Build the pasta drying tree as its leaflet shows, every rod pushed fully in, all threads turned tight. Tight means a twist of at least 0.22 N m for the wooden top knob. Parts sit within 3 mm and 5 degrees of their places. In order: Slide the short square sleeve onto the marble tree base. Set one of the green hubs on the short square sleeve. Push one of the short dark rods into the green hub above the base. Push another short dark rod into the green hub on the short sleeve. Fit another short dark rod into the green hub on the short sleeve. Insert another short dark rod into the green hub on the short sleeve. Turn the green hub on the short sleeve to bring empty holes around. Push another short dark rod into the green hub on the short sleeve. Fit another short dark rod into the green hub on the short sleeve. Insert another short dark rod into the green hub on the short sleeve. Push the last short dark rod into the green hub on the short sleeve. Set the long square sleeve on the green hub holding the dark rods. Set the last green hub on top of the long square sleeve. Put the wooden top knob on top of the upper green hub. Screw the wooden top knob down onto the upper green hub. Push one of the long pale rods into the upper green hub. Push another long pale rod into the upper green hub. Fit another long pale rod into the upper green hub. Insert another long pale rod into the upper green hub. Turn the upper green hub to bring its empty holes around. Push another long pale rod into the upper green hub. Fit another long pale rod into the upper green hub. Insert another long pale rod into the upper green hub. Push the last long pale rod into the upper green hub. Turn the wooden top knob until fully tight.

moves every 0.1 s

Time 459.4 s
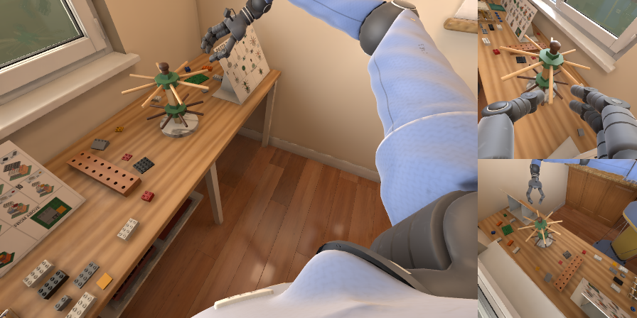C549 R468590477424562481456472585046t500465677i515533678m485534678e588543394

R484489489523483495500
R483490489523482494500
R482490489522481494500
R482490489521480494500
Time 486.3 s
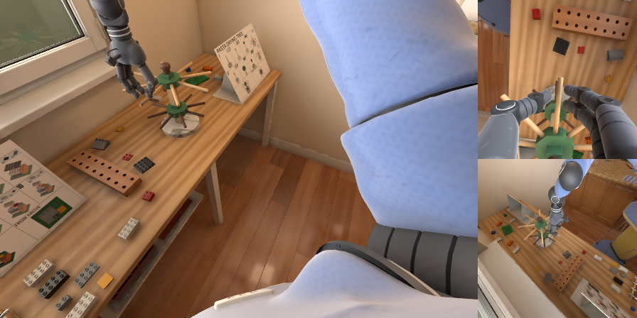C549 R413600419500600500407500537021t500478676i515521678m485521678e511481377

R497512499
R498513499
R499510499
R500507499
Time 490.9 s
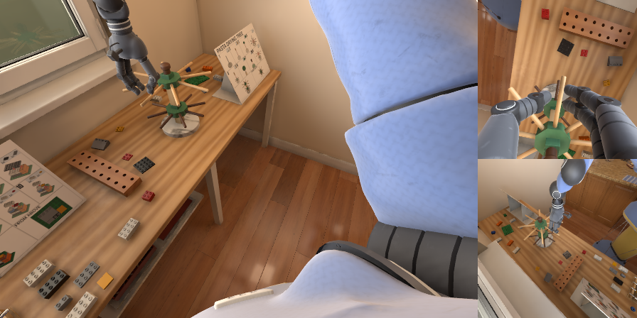C549 R417595418500600500403500523021t500478676i515521678m485521678e515476375

R534498500499475500500e531501509
R535501501499473500500e530501507
R533502500500475499500e529505508
R529501499500478499500e526506508
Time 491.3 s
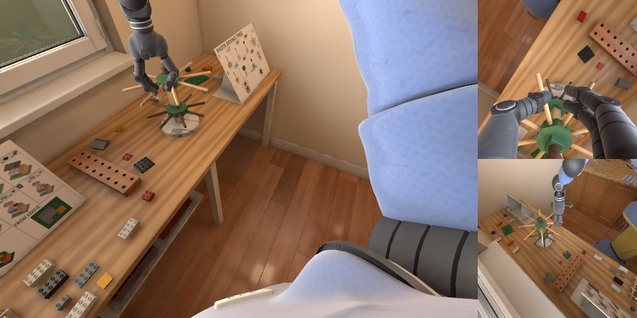C549 R430595419499600500401499489021t500478676i515521678m485521678e530475378

R524501499500481499500
R520502499500485499500
R513504499500490500500
R507506499500494500500e507511507
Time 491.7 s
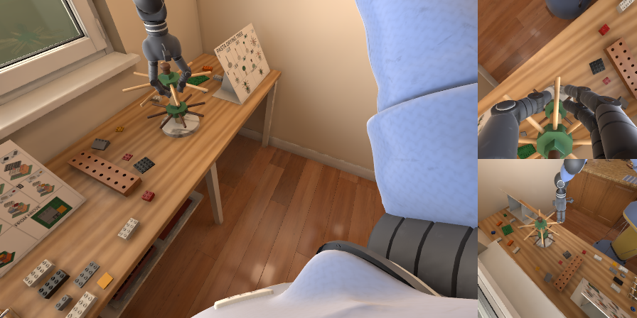C549 R440597419500600500407500462021t500478676i515521678m485521678e538475379

R503506500e504516510
R500504499e502515509
hold
R499499498500500500500
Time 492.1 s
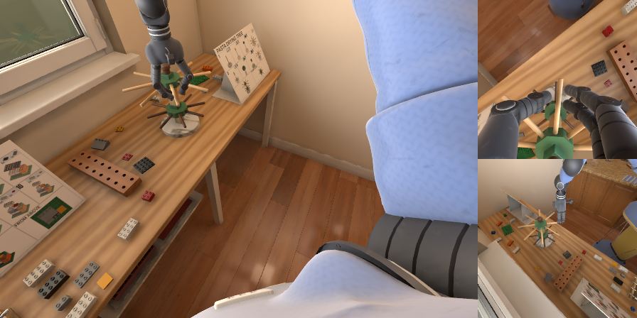C549 R441600419500600500408500460021t500478676i515521678m485521678e540479382

hold
hold
hold
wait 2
R498503499
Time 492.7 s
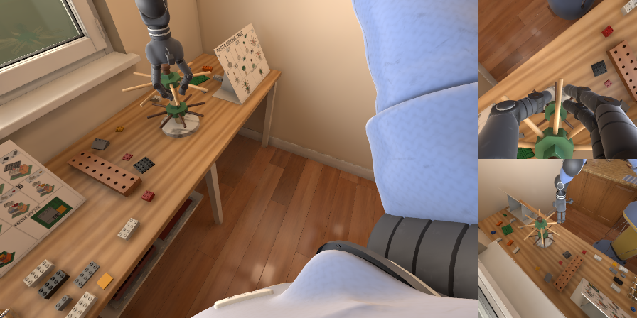C549 R441600419500600500408500460021t500478676i515521678m485521678e540479382

R497508499
R497512498
R498513498
R499511498
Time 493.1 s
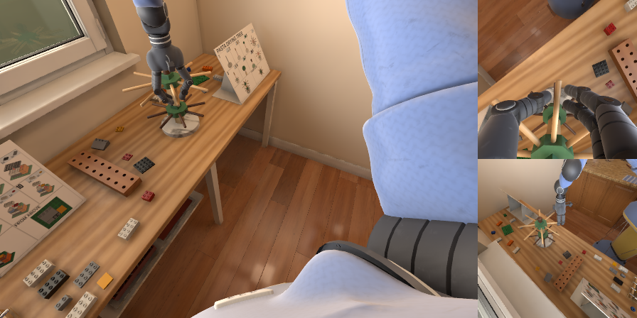C549 R440606419500600500408500460021t500478676i515521678m485521678e538483384

R500508499500499500500
R502503500500498500500
R504500500500497500500
R504499500501496500500
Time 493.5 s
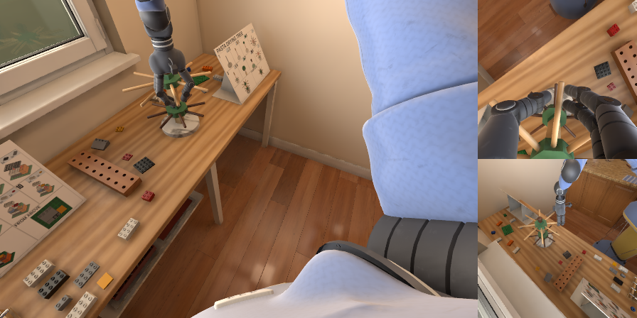C549 R442607419500600500410500457021t500478676i515521678m485521678e539484384

R504499501501496500500
R503498500500497500500
R502498500500498500500
R501498500500499500500
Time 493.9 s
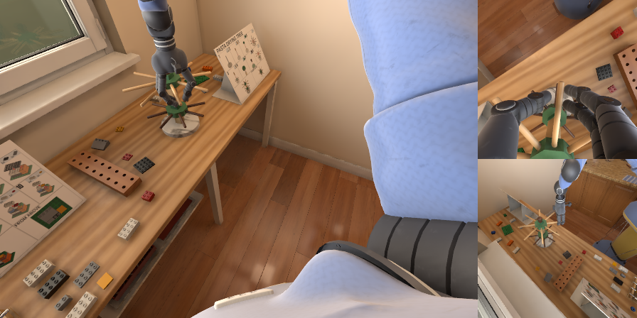C549 R443607420500600500412500453021t500478676i515521678m485521678e540484384

R501499499500499500500
hold
R499498498
R497498497500502500500
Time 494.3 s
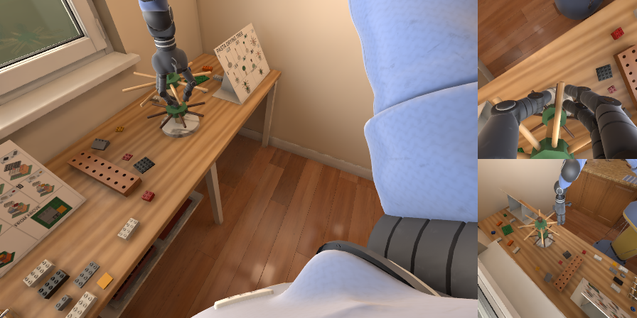C549 R443607420500600500412500453021t500478676i515522678m485521678e540484384

R495499497500504500500
R496499497
hold
hold
hold
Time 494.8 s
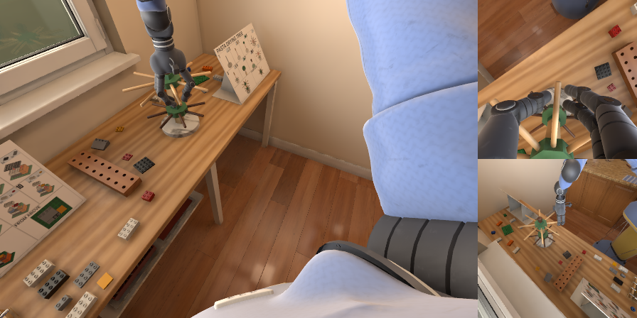C549 R442607420500600500410500456021t500478676i515522678m485521678e540484384

hold
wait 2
R498499498500501500500
R497499498500502500500
R497498498
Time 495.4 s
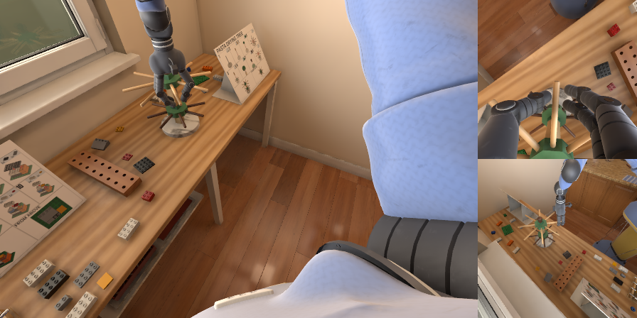C549 R441607419500600500410500457021t500478676i515522678m485521678e539484384

R498498498500502499500e494499499
R498499498
R498499498501501500500
hold
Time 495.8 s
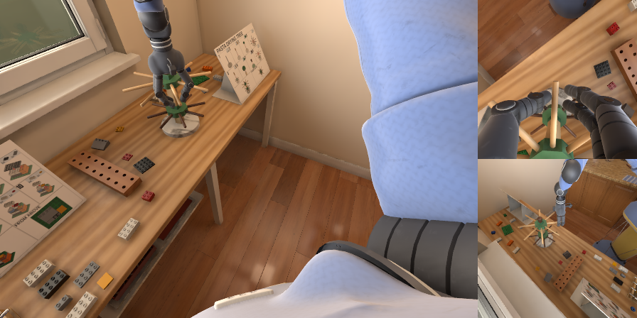C549 R441608419500600500409500459021t500478676i515522678m485521678e538484384

hold
R502498500500498500500
R504498501500496500500
R503498500500497500500
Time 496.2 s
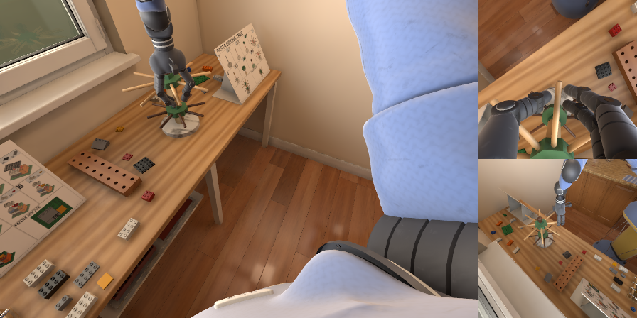C549 R442607420500600500410500456021t500478676i515522678m485521678e539483384

hold
hold
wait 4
R499491499
R499482499
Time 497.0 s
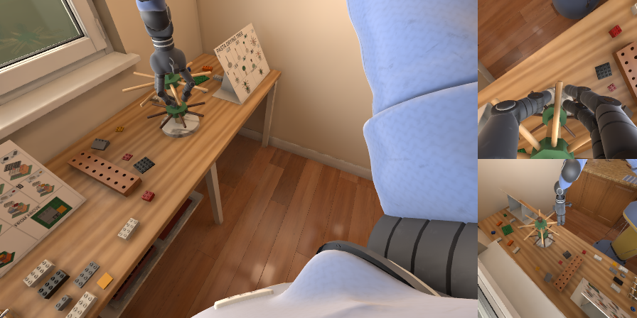C549 R442607420500600500410500456021t500478676i515522678m485521678e539483384

R500471498
R502467500500497500500
R510477510500488500500e503487493
R519490520500479499500e506493496
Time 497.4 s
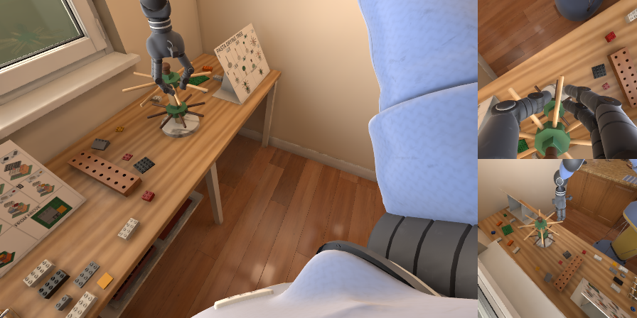C549 R444595422500600500414500448021t500478676i515522678m485521678e541476380

R523499524499474500500e512506504
R524502525499474500500e514510506
R523502523500475500500e509506504
R520501519501477499500e508507504
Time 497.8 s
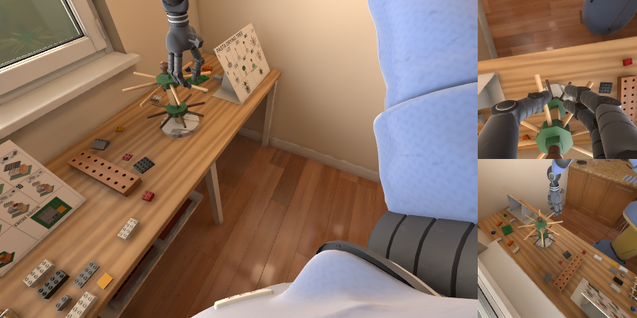C549 R454596433500600499440499420021t500478676i515522678m485521678e547478381

R516500516501480500500e509512507
R513502513500484500500e506511506
R509505509500490499500
R505506505501494499500
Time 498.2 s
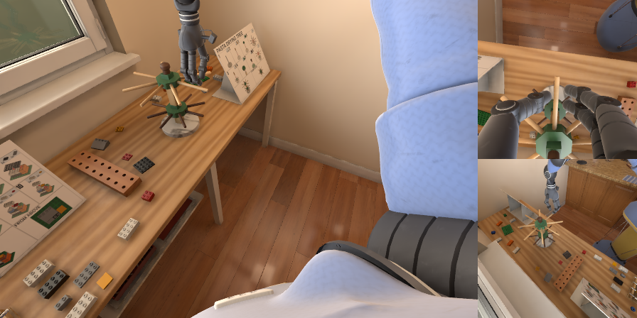C549 R460597439500600499461499408021t500478676i515522678m485521678e550480383

R502505501501497500500
R501503499
R500501499
hold
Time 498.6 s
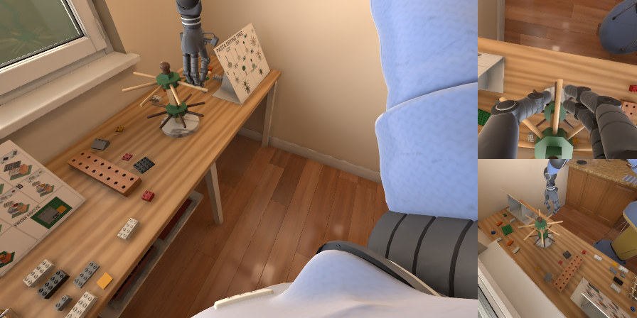C549 R461600440500600500464500407021t500478676i515522678m485521678e551481383

hold
hold
hold
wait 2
R498504497
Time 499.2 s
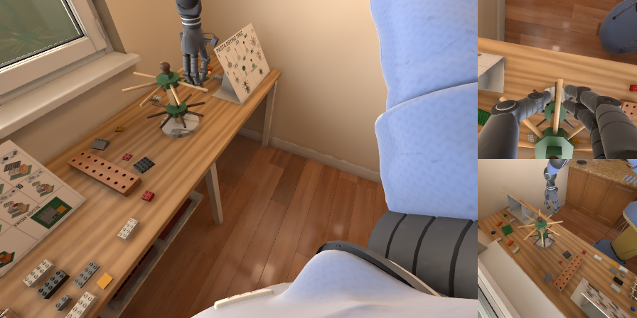C549 R461600440500600500464500407021t500478676i515522678m485521678e551481383

R497509496
R497512496
R498512497
R499511498
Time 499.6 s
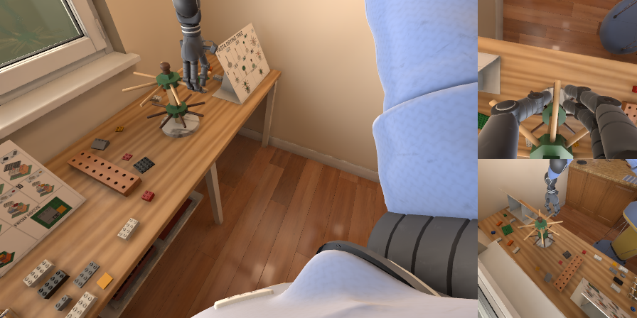C549 R460606439500600500464500407021t500478676i515522678m485521678e550484385

R500507499
R501503501500498500500
R501500502500496500500e499509505
R501498503500496500500e501512506
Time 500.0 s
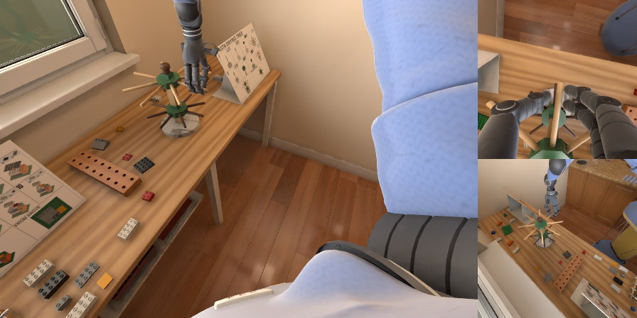C549 R460607440500600500467500406021t500478676i515522678m485521678e550487386

R501499503500497500500e501511505
R501499502500498500500e500507503
R500498501501498500500e498504502
R500498500
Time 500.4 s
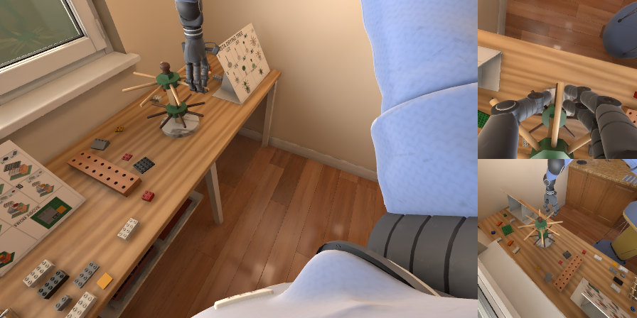C549 R461607442500600500470500404021t500478676i515522678m485521678e551489387

R500498500500499500500
hold
hold
R499499496500502500500
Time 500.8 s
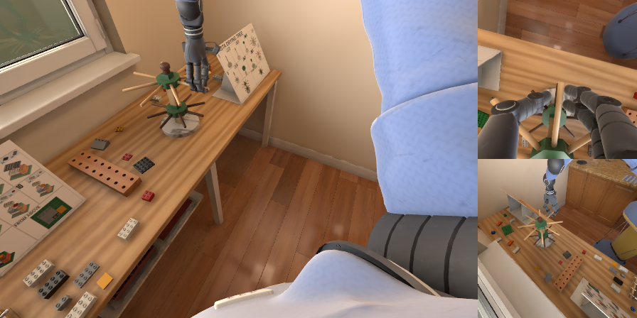C549 R461607442500600500471500404021t500478676i515522678m485521678e551489387

R498498493500504500500
R498498494
hold
hold
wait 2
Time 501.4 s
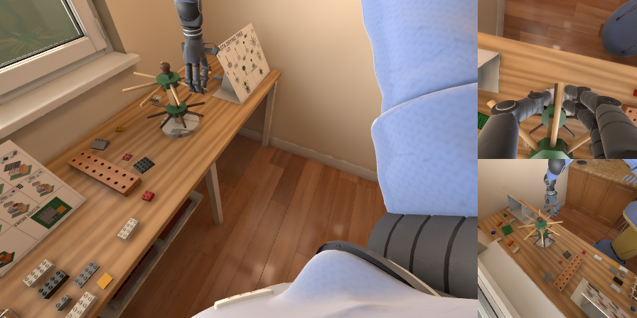C549 R461607440500600500468500405021t500478676i515522678m485521678e552489387

hold
hold
R500498501501499500500
R501498502501498500500
R501499502500497500500
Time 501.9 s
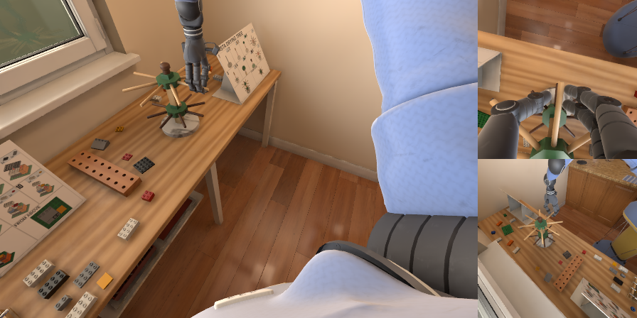C549 R461607441500600500470500405021t500478676i515522678m485521678e552489387

R501499502500497500500
R500499502500497499500
R500498501
R500498500500499500500
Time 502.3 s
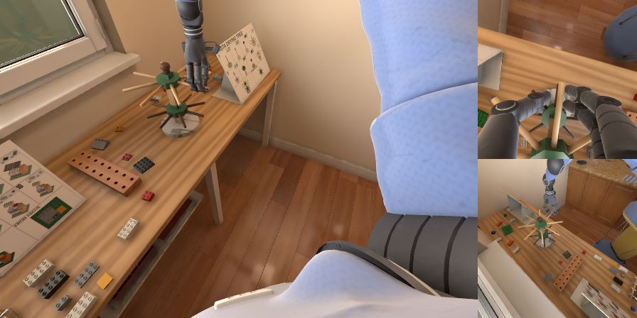C549 R461607443500600500473500404021t500478676i515522678m485521678e551489387

R500498500i500499500
R500498500500499500500
hold
R499499496500502500500i500498499
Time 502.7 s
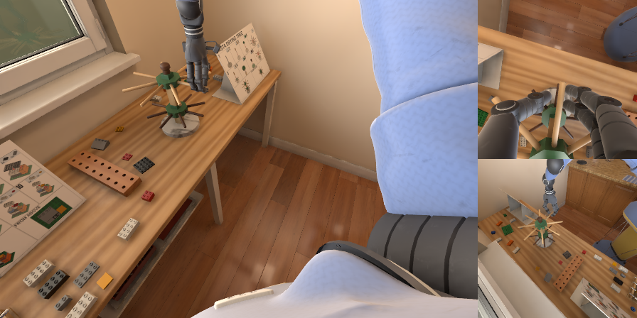C549 R461607443500600500474500404022t500478676i515522679m485521678e551489387

R498499494501504500500i500497499
R498498495501503500500
R499498497i500499500
Ri500501500
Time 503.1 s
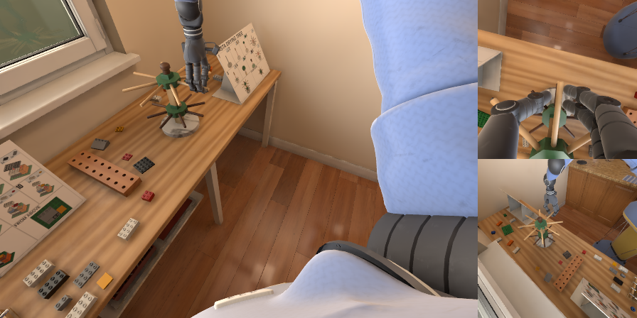C549 R461607442500600500470500405020t500478676i515520678m485521678e551489387

hold
hold
hold
hold
R499498497500501500500
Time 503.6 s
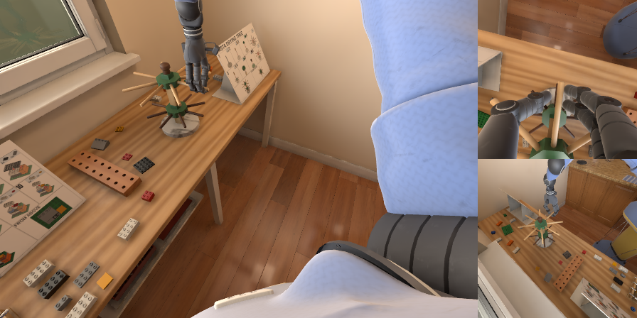C549 R461607442500600500470500405021t500478676i515521678m485521678e551489387

R498498495500503500500
R498498495500503500500
R498499495500502500500
R499499496500502500500
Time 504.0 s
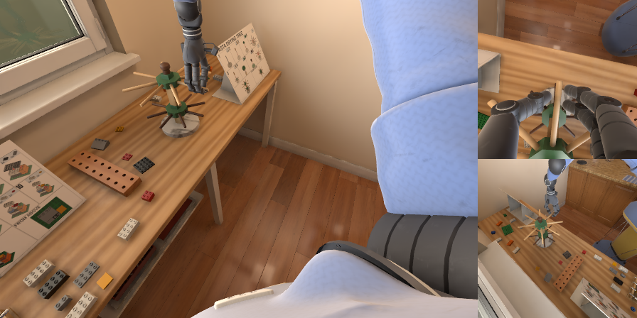C549 R460607440500600500467500406021t500478676i515521678m485521678e552489387

R499499497500502500500
R499498497
R499498497500501500500
hold
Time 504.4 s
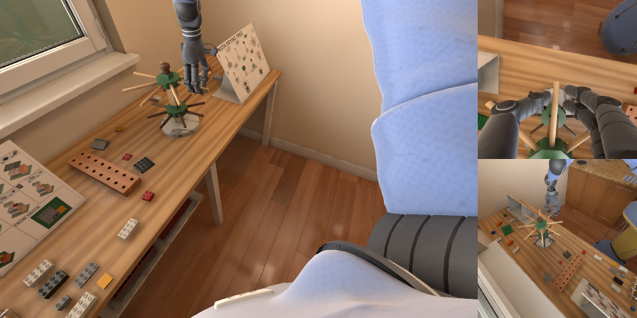C549 R460607439500600500465500406021t500478676i515521678m485521678e552489387

R500499499
R501499502500498500500
R502498504500496500500
R501498502
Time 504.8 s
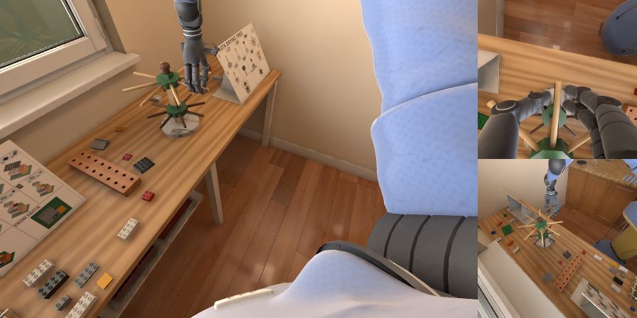C549 R461607440500600500467500406021t500478676i515521678m485521678e552489387

hold
hold
hold
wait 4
R500499500500499500500
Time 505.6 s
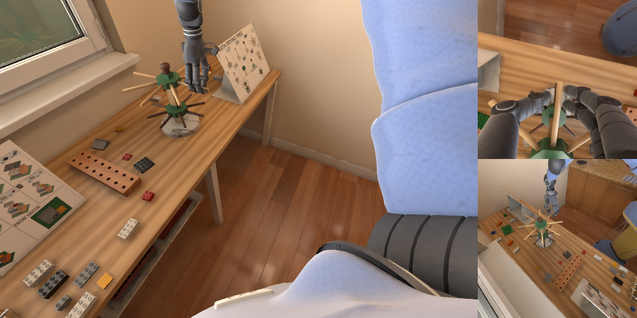C549 R461607441500600500468500405021t500478676i515521678m485521678e552489387

hold
R500498500500499500500
R500498500500498500500
R500498500
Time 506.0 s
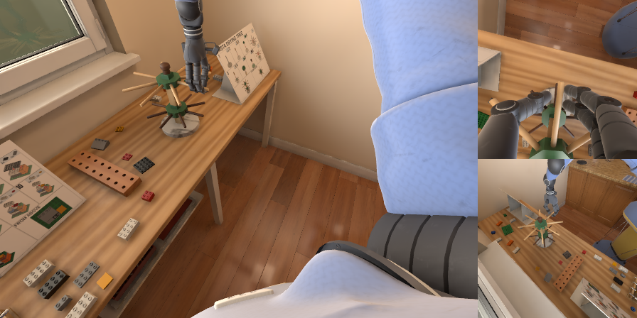C549 R461607441500600500470499405021t500478676i515521678m485521678e552489387

hold
hold
R499498496501502499500
R498498494501504499500
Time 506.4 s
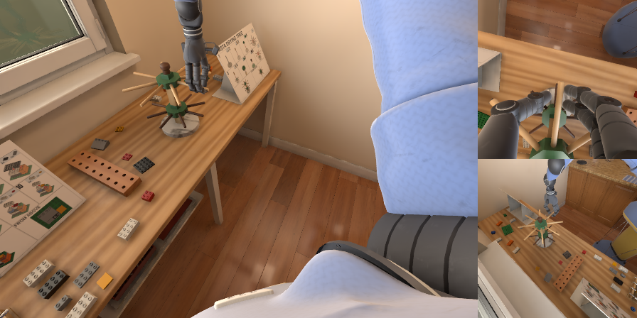C549 R461607441500600500468500405021t500478676i515521678m485521678e551489387

R498499495500503500500
R499499497
hold
hold
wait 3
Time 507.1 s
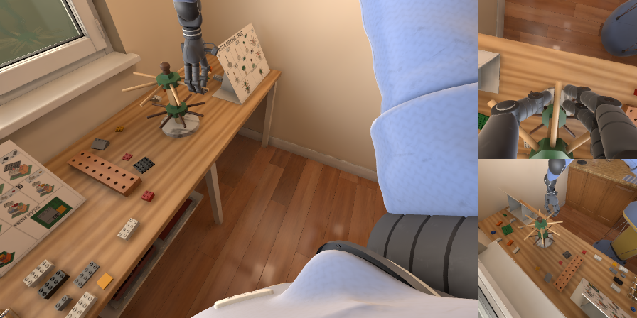C549 R460607440500600500467500406021t500478676i515521678m485521678e551489387

R500491499
R500482499
R499471498e497487494
R496465497500499500500e495482491
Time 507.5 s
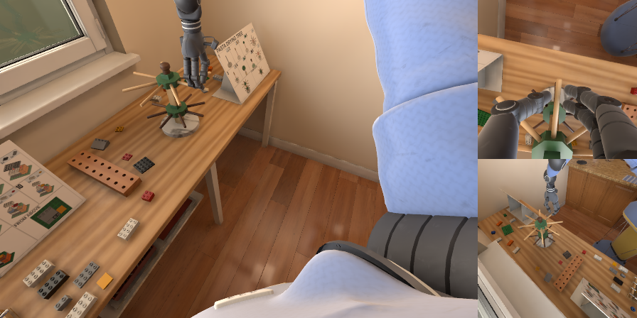C549 R461601440500600500467500406021t500478676i515521678m485521678e552486385

R482464491500493500500
R466467486500486499500
R455472484500483499500
R450477485500482500500
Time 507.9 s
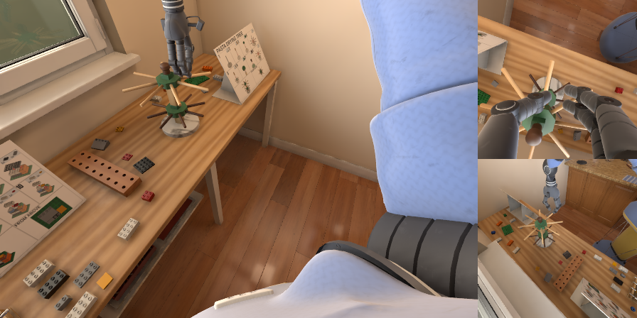C549 R448587436500600500484500401021t500478676i515521678m485521678e541477381

R447483488500481500500e450492489
R445489491500481500500e444496488
R444495495500482500500e442503489
R444501499500483500500
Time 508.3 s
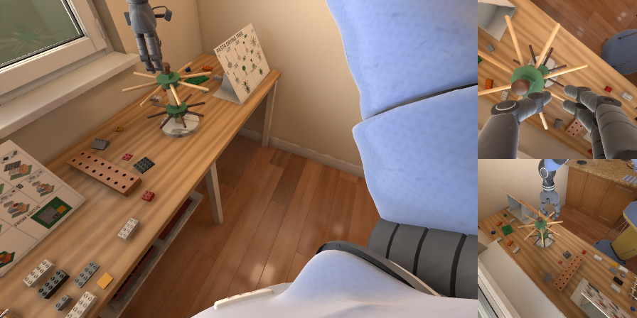C549 R425582433501600499512499401021t500478676i515521678m485521678e518475375

R445507503500485501500
R447512506501486501500
R452515509501488501500
R459517509501490500500
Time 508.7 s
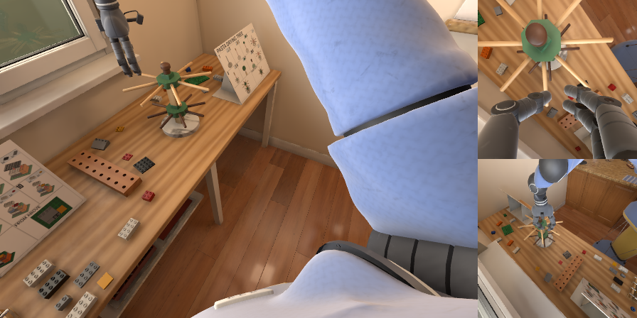C549 R402587436500600499533499406021t500478676i515521678m485521678e492483370

R470519508501493501500
R480521505501496501500
R491519503501498501500
R496515500
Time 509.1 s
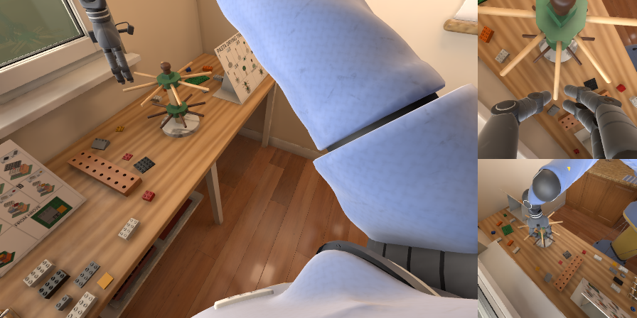C549 R392596438500600499540499409021t500478676i515521678m485521678e480492368

R499509499
R500505499501500500500
hold
R500500498
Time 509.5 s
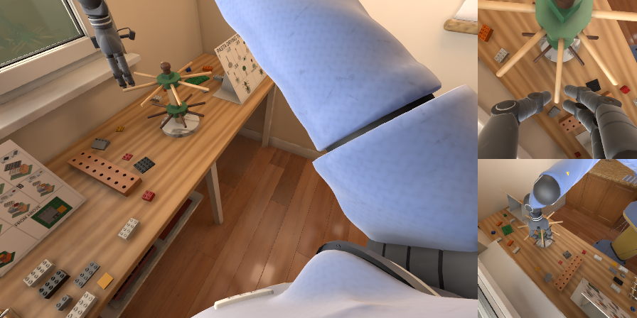C549 R392599439500600500541500409021t500478676i515521678m485521678e480494369

hold
hold
hold
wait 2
R500504499
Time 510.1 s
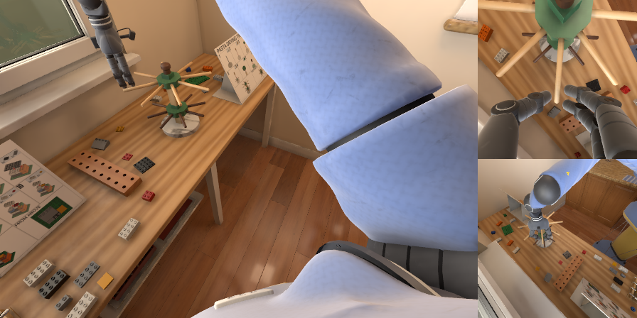C549 R392600439500600500540500409021t500478676i515521678m485521678e481493369

R501509499
R501513498
R501513498
R501511499
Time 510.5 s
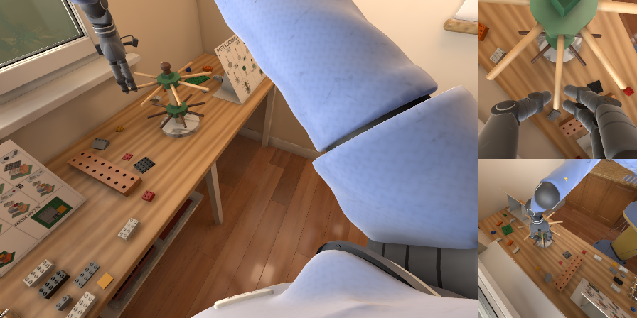C549 R392606439500600500540500409021t500478676i515521678m485521678e481496371

R500507499
R500503497500499500500
R501500495500498500500
R501498495500497500500
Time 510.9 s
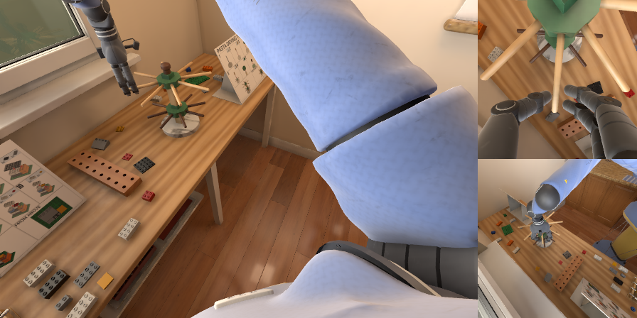C549 R393607438500600500542500409021t500478676i515521678m485521678e482497372

R501498495500497500500
R501499496500498500500
R501499497500498500500
Re498508502
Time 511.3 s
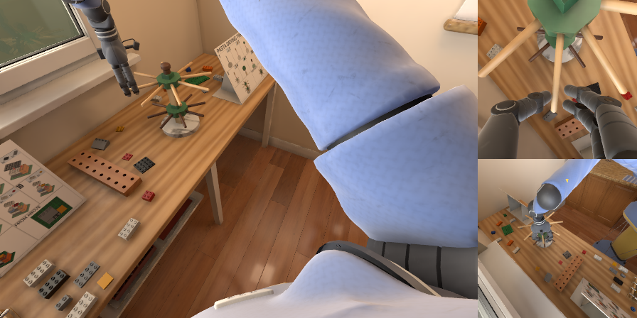C549 R393607437500600500545500411021t500478676i515521678m485521678e483496372

R500499497500499500500
R500499497
hold
R499498501501502500500e494512502
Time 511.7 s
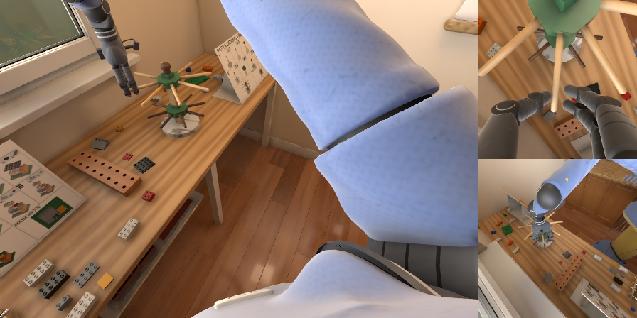C549 R393607437500600500546500411021t500478676i515521678m485521678e484497373

R498499503501504500500e493516503
R498500502500503500500
hold
hold
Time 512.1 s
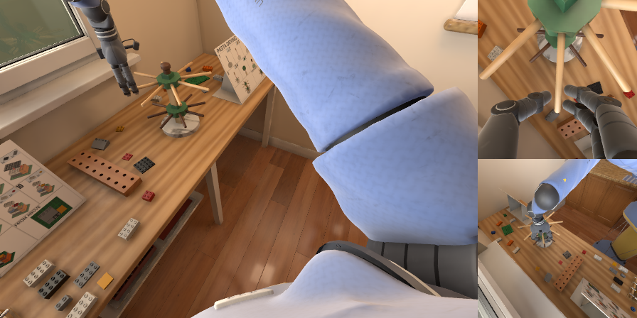C549 R393608438500600500543500410021t500478676i515521678m485521678e483499374

hold
hold
hold
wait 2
R500498499500501500500
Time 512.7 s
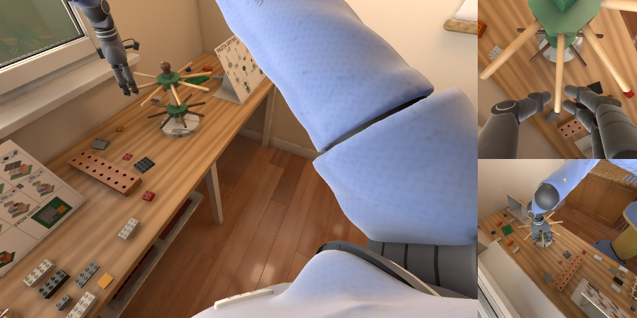C549 R393607438500600500543500409021t500478676i515521678m485521678e483499374

R499498500500502500500
R499499501
R499499500500501500500
R499499500500501500500
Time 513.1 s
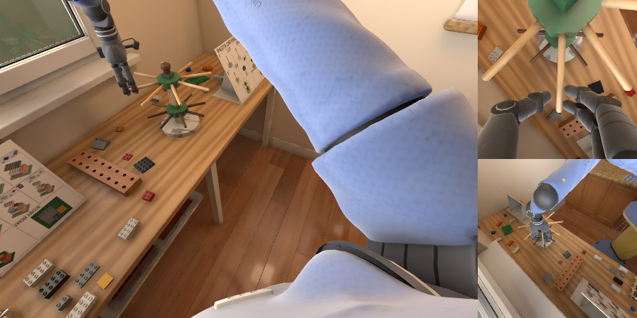C549 R392607439500600500541500409021t500478676i515521678m485521678e482500373

R499499500500501500500
hold
R500498498
R501498496501498500500
